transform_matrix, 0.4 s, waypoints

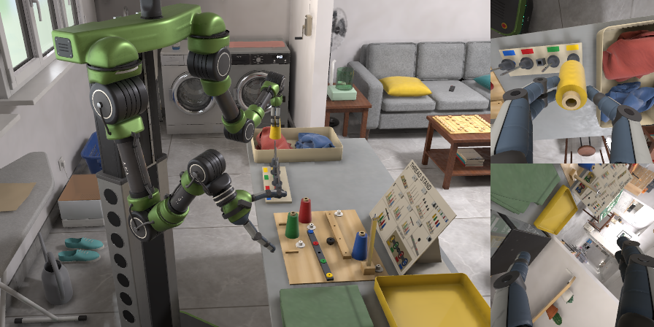R 540 -168 1231, 62 61 -50, -20 73 65, 126, tips 0 -75 146, 12 74 147, -12 74 147. L 54 809 1078, 1 0 -100, -36 93 -1, 35, tips 0 26 145, 12 -26 146, -12 -26 146. Base. Camera 1007 -1124 1932, -45 77 -45, 87 50 0
right matrix: -0.757 -0.204 0.620 0.540 0.300 0.735 0.608 -0.168 -0.580 0.647 -0.495 1.231; gripper: 0.126; thumb: 0.000 -0.075 0.146; index: 0.012 0.074 0.147; middle: -0.012 0.074 0.147
left matrix: -0.933 -0.359 0.007 0.054 -0.359 0.933 -0.004 0.809 -0.005 -0.006 -1.000 1.078; gripper: 0.035; thumb: 0.000 0.026 0.145; index: 0.012 -0.026 0.146; middle: -0.012 -0.026 0.146
base: 0.000 0.000 0.000

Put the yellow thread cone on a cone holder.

right matrix: -0.757 -0.203 0.620 0.540 0.301 0.734 0.608 -0.169 -0.579 0.648 -0.495 1.231
left matrix: -0.933 -0.360 0.013 0.050 -0.360 0.933 -0.004 0.810 -0.011 -0.009 -1.000 0.992; gripper: 0.020; thumb: 0.000 0.015 0.142; index: 0.012 -0.016 0.144; middle: -0.012 -0.015 0.143
